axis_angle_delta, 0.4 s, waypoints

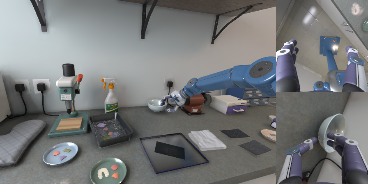R 662 -690 46, 69 -9 -72, 71 -8 70, 26, tips 0 -22 145, 12 21 146, -12 21 147. L 548 225 310, 0 0 -100, 0 -100 0, 126, tips 0 75 145, 12 -74 147, -12 -74 147. Camera 364 84 380, 53 -80 -29, -82 -56 5

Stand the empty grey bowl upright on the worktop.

right position: -2.9 0.2 5.1; rotation: 0.89 -0.04 0.45 0.4; thumb: 0.0 -0.1 0.0; index: 0.0 0.0 0.0; middle: 0.0 0.1 -0.1
left position: -0.1 0.0 0.0; rotation: -0.29 -0.95 -0.05 0.1
